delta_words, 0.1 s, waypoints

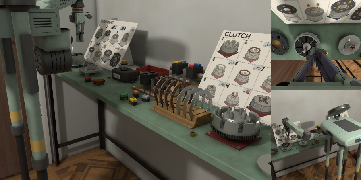R -326 191 1532, 0 100 1, 58 1 -81, 0. Base. Camera 356, 0 31 95, 100 -1 0

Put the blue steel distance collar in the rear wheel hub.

R left 2 down 1 ccw 1 open 1 B503490500
